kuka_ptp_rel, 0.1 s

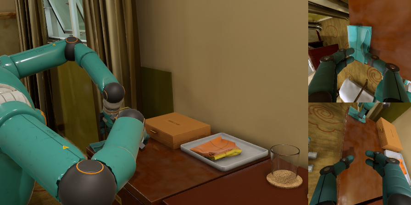R joints 24 80 -9 137 88 -42 37, 399 -159 111, 34 71 -61, 87 1 50, 27, tips 0 -23 146, 12 21 147, -12 22 146. L joints 121 38 -104 104 -87 96 -7, 442 145 61, 5 57 -82, -7 -82 -57, 24, tips 0 21 145, 12 -20 146, -12 -20 146. Torso joints 420. Base. Camera -33 -1063 520, 48 84 -26, 86 -51 -7

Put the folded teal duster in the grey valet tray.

R: PTP_REL {A1 0.04, A2 -0.01, A3 -0.03, A4 0.01, A5 -0.04, A6 -0.02, A7 0.05}
R: GRIP(27.1)
L: PTP_REL {A1 -0.03, A2 0.10, A3 0.16, A4 -0.17, A5 0.28, A6 0.01, A7 -0.13}
L: GRIP(24.3)
